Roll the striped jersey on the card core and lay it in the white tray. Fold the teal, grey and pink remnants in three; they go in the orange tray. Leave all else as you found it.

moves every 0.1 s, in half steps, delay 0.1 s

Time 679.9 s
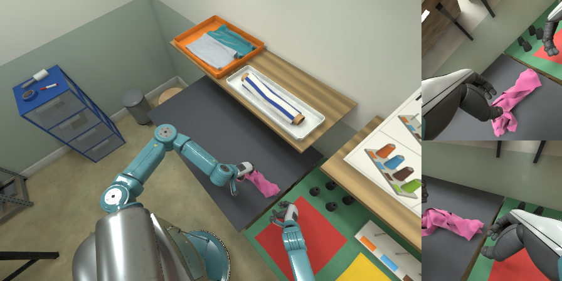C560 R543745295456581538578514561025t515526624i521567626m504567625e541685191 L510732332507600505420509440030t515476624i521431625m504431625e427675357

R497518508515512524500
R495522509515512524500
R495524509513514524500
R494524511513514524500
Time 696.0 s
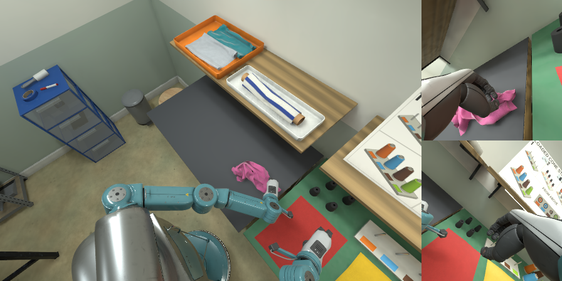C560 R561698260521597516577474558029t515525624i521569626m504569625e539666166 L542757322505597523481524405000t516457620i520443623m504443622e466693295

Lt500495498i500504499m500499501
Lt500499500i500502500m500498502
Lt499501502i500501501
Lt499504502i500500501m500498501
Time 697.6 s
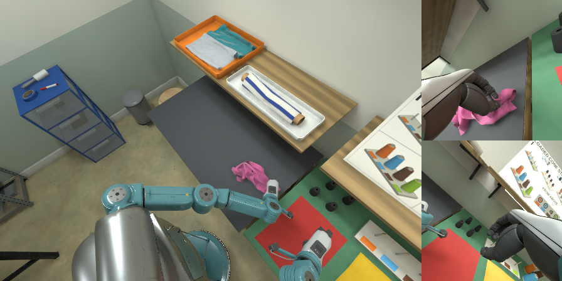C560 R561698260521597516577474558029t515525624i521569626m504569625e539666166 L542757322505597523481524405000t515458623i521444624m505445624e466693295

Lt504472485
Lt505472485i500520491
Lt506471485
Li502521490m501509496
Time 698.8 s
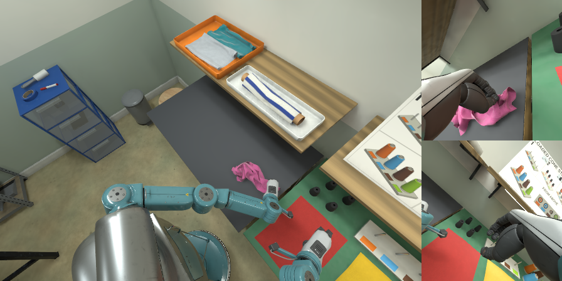C560 R561698260521597516577474558029t515525624i521569626m504569625e539666166 L542757322505597523481524405000t513450620i521448624m504447625e466693295

hold
L500496500m501511494
L500494500
L498490502t506478487
L496488501
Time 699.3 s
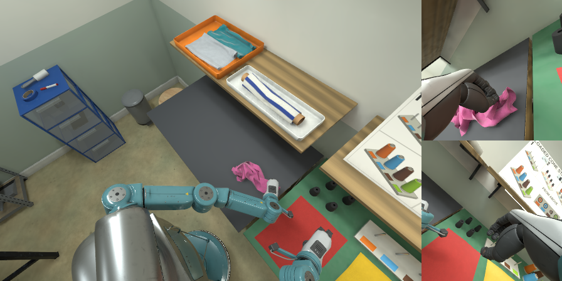C560 R561698261521597516577474558029t515525624i521569626m504569625e539666166 L542757321505597523481524405000t513450620i521449624m506447624e466692298

L497484504
L498486502
hold
hold
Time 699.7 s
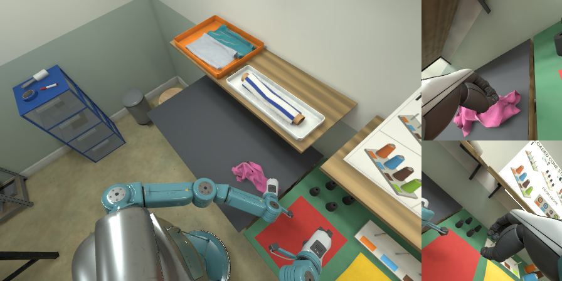C560 R561698261521597516577474558029t515525624i521569626m504569625e539666166 L542754322505597523481524405000t513450620i521449624m506447625e466692302

L500500500
Lt505482489i499515492m499509495
L502496500498502500500t504488492i500509495m499505497
L506494501496506501500t502507499i502495500m499493500
L512490502496512501500t502525503i503481503m499482502
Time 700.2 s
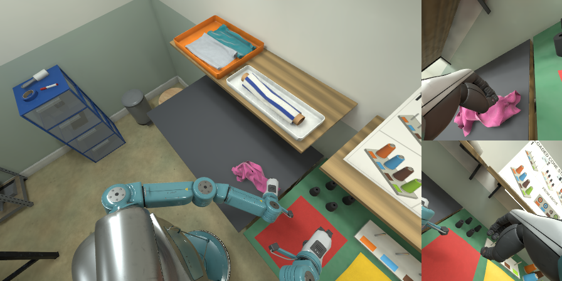C560 R561698260521597516577474558029t515525624i521569626m504569625e539666166 L542753322505597522480523405000t513450620i521449623m504447624e466691303

L518488500494516503500t500530504i501478503m499484502
L520486501490520503500t500523504i500484503m499486502
L520488505487520504500i499493500m500494500
L519494507489522505500t501503501i499499500
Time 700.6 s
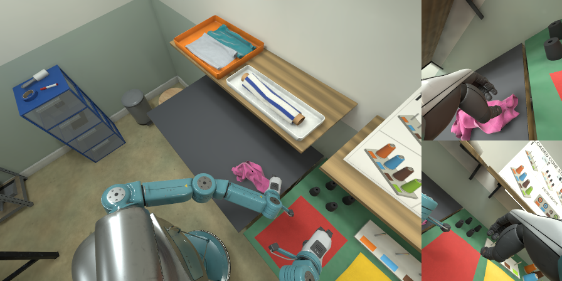C560 R561698260521597516577474558029t515525624i521569626m504569625e539666166 L546751322505599516468517407034t513478623i523428627m503429626e465689308

L517496508489522505500i499500499
L517500508489524505500m501500500
L515506512489524505500t501499500
L513512512489524505500i499501499m501501499
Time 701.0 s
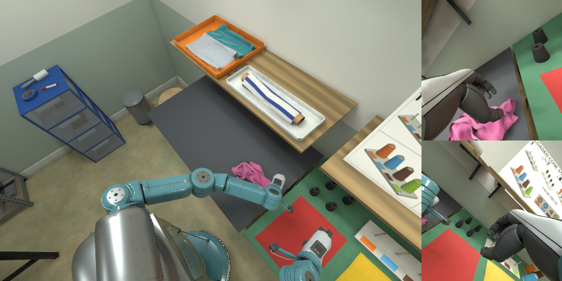C560 R561698260521597516577474558029t515525624i521569626m504569625e539666166 L549751323503600507452508413037t514479624i522428626m504427626e464688311

L511514512491522505500m500501499
L509514509493518505500i500501500
L505512507496512503500
L501508504498506502500
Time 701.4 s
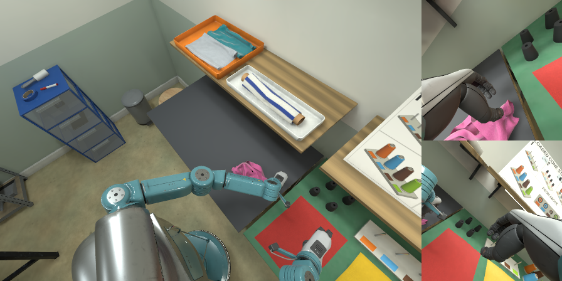C560 R561698261521597516577474558029t515525624i521569626m504569625e539666166 L551753325500600501440501420035t515479624i521429625m504429625e464688311

hold
hold
hold
L500504498
L500508498
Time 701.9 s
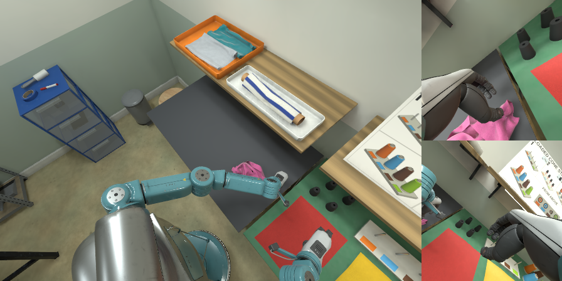C560 R561698260521597516577474558029t515525624i521569626m504569625e539666166 L551754326500600500438500421035t515478624i521429625m504429625e464689311

L501512496498502500500
L501516496
L501520496
L501520496
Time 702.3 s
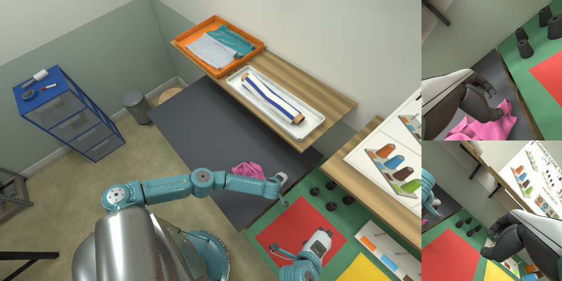C560 R561698261521597516577474558029t515525624i521569626m504569625e539666166 L551757325500600500438499422035t515478624i521429625m504429625e465690309

L498520498500500498500
L500520498
L500520500502500498500
L500518498
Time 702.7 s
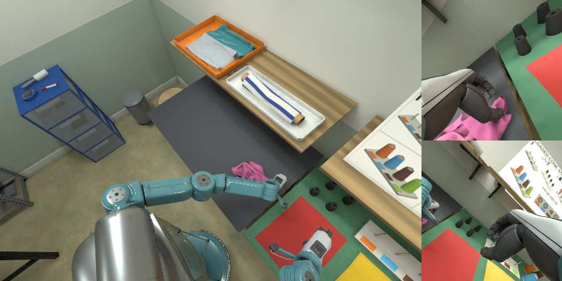C560 R561698261521597516577474558029t515525624i521569626m504569625e539666166 L551761325501600500438500422035t515478624i521429625m504429625e465691305

L500516500
L500510502
L500504500
L500502500
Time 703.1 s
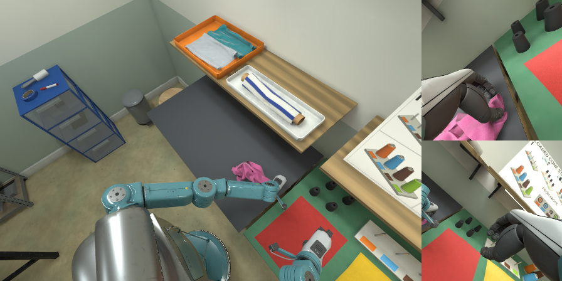C560 R561698260521597516577474558029t515525624i521569626m504569625e539666166 L551764325501600500438501422035t515478624i521429625m504429625e466692301

Lt500499501
hold
hold
hold
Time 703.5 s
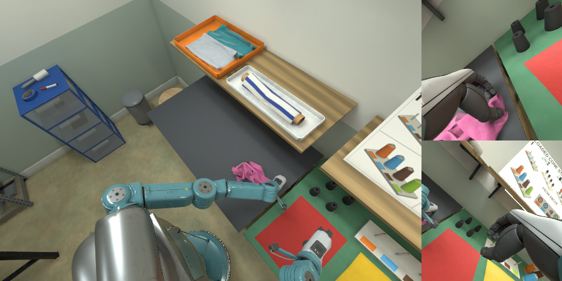C560 R561698260521597516577474558029t515525624i521569626m504569625e539666166 L551764324501600501438501422034t515478625i521429625m504429625e466692300

hold
L500502500
hold
L500504500
Lt500497499i500501500m500501500
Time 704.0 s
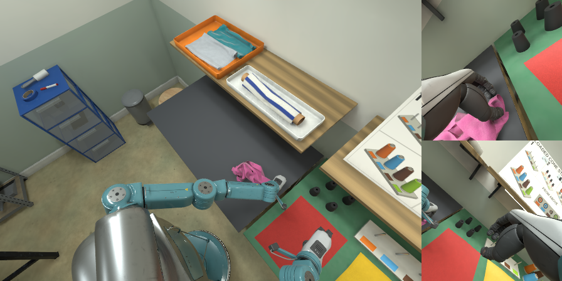C560 R561698260521597516577474558029t515525624i521569626m504569625e539666166 L551764324501600501438501422034t515478625i521429625m504429625e466691299

Lt500496499i500502500
Lt501489498i499506499m500503500
L500502500t500499500i500502500
L500502500t501493499i500506499m500503500
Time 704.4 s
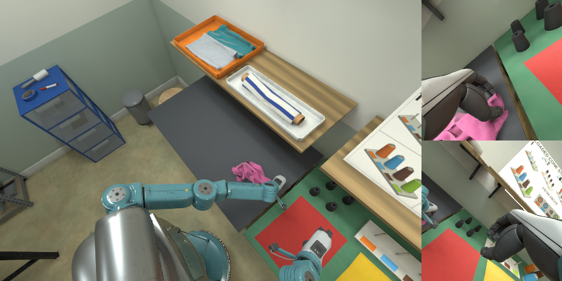C560 R561698261521597516577474558029t515525624i521569626m504569625e539666166 L551765325501600500438501422025t515471624i521433625m504430625e466691299

L500502500t501483495i500512497m500507498
Lt503471488i499520493m500511496
L500502500t503473488i499518493m500511496
L500502500t501488496i499509497m500505499
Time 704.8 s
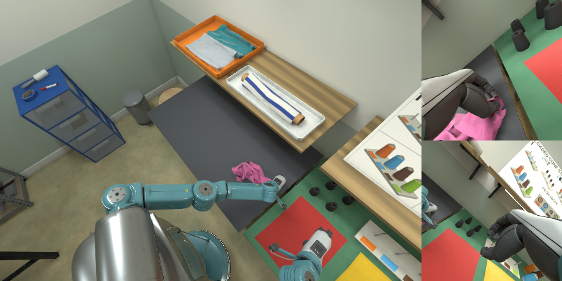C560 R561698261521597516577474558029t515525624i521569626m504569625e539666166 L551765325501600500438501422001t516457620i521443622m504439622e466691298

L498504500t500495499i500505499m500500501
Lt500499501i500503500m500499502
Lt500502501i500502500
Lt499504502i500501501m500500501
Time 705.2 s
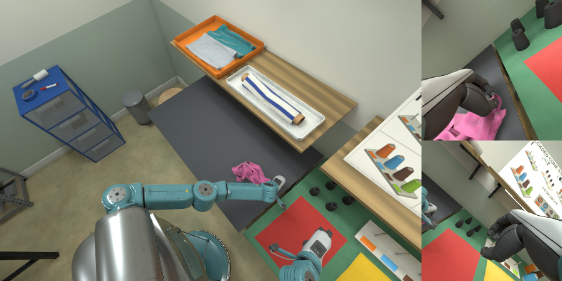C560 R561698260521597516577474558029t515525624i521569626m504569625e539666166 L551765325501600501438501422001t516458621i521443624m504440624e466692298

Lt499505502i500500501
Li500499501m500499501
Lt500504502
Lt500506502i500496501m500498501
Lt499509502i501494501m500497501
hold
Lt500509502i501496501
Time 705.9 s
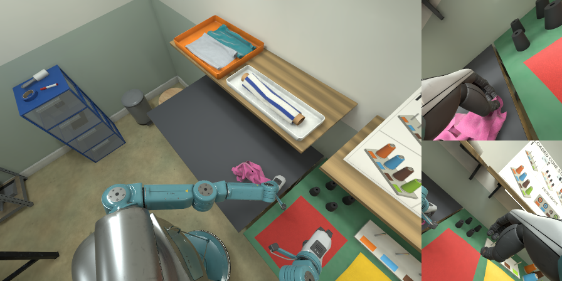C560 R561698260521597516577474558029t515525624i521569626m504569625e539666166 L551765325501600501438501422009t515463623i521440625m504438625e466691298

L500504498t500509501i500497500
Lt500509501
Lt500509502
Li500501500
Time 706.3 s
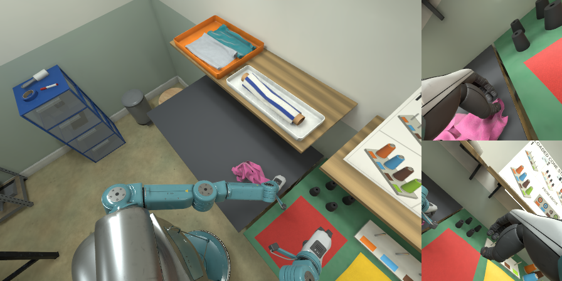C560 R561698260521597516577474558029t515525624i521569626m504569625e539666166 L551765325501600501438501422016t515468623i521436625m504437625e466691298

Lt500507502
hold
L500500500t501499501i500503500m500504500
L500498500t501496500i500504500m500506500e495504520
L500496500t500494500i500504500e491508537
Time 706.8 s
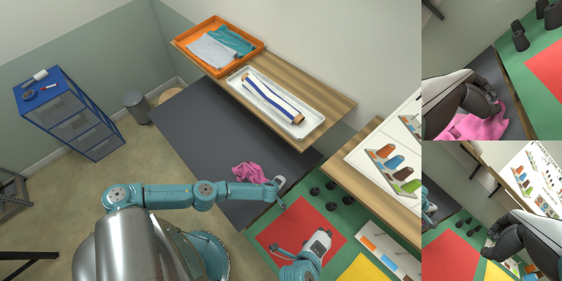C560 R561698260521597516577474558029t515525624i521569626m504569625e539666166 L551765325501600500438501422016t515469625i521438625m504439626e466691299

L498488502t500494499i500505500m500506499e487506549
L496480501t500495500i500505500m500506500e487502551
L494476499t500495500i500505500m500505500e488498547
L494476499t500496500i500505500m500505500e487496539
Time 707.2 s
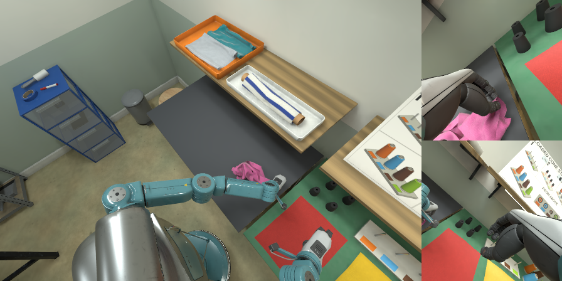C560 R561698261521597516577474558029t515525624i521569626m504569625e539666166 L550762325501600501438501422002t515463624i521444625m504446625e464692309

L494476501500502498500t500495500i500505500m500506500e489496537
L492476501502504498500t500494500i500506500e489494537
L490476499t500492499i500507498e490494533
L490476499500502500500i499505499
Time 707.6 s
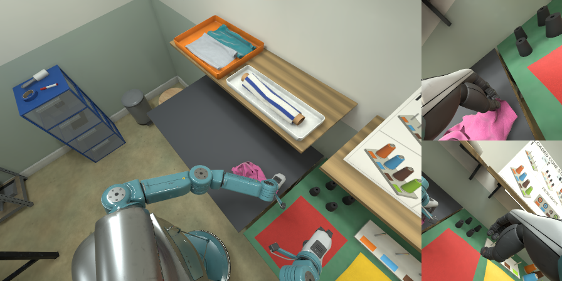C560 R561698260521597516577474558029t515525624i521569626m504569625e539666166 L549757324502600502437503423000t515461626i522447626m504451627e461691317

L490474501500502500500t502480492i498513495m501508496
L490476501500504500500t504466484i497521490m501512493
L488478500t505460479i496527486m502515491
L490482501502502500500
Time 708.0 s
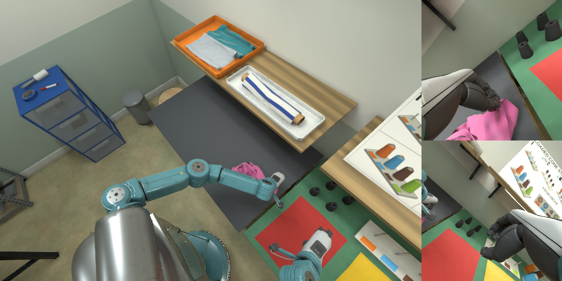C560 R561698260521597516577474558029t515525624i521569626m504569625e539666166 L547751324503600502435503424000t516460626i521449626m506451626e458690323

L492488501
L494492501
hold
hold
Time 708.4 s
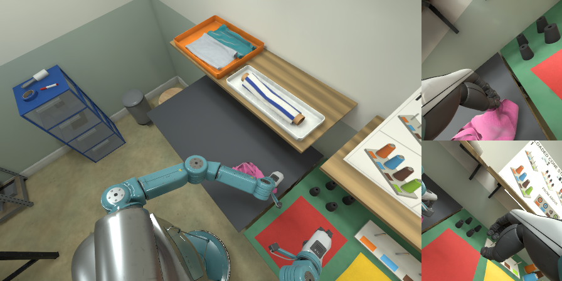C560 R561698260521597516577474558029t515525624i521569626m504569625e539666166 L545748324502600503435504424000t514459625i522450626m503453626e458689325

Lm502513492
hold
hold
hold
